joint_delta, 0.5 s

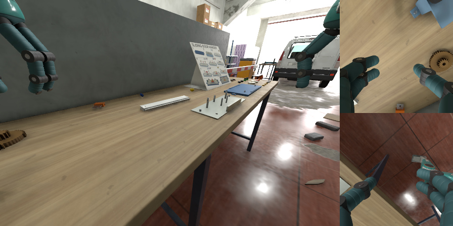R joints 73 77 -44 114 -84 101 46, 417 -284 1014, 0 0 -100, -99 -14 0, 63, tips 0 -41 146, 12 40 146, -12 39 147. L joints 75 75 -45 114 -84 101 150, 419 269 1015, 0 -1 -100, -6 100 -1, 54, tips 0 36 146, 12 -35 146, -12 -35 146. Torso joints 470. Base. Head 0 24. Camera 200 0 1055, 91 0 -41, 0 -100 0

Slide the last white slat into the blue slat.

R499503502506502499503501t500500500i500500500m500500500 L499504502506502499503501t500501499i500500500m500500500 B607467497 E499500
